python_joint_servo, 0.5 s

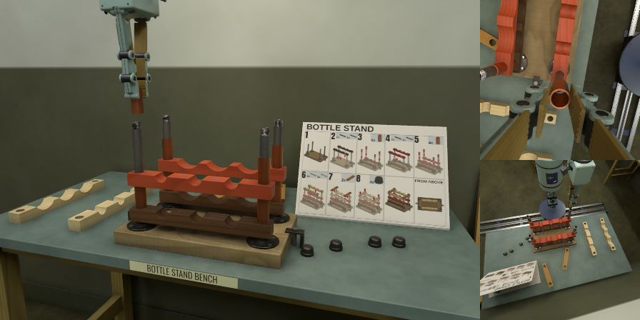R joints -4 26 117 -1 37 95, 674 40 382, 0 -1 -100, -100 0 0, 27. Torso joints 238. Base. Camera -90 -447 412, 93 28 -23, 29 -96 0
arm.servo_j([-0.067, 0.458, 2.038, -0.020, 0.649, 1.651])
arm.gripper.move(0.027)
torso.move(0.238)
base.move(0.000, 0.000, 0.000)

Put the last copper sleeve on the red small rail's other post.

arm.servo_j([-0.070, 0.465, 2.036, -0.002, 0.648, 1.640])
arm.gripper.move(0.018)
